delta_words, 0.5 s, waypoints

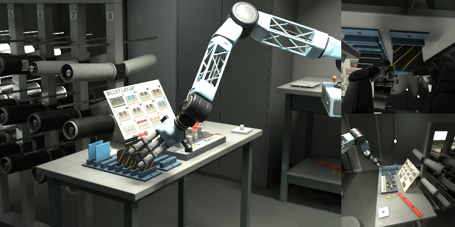R -68 563 1814, -58 70 41, -57 1 -82, 96, tips 0 -33 176, 30 107 170, 0 87 178, -30 107 170. Base. Camera 1509, 0 22 98, 100 0 0

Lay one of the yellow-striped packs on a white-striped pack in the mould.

R left 1 down 39 away 1 tipaway 0 open 1t500500500i500501499m500500500r500501500 B500500500
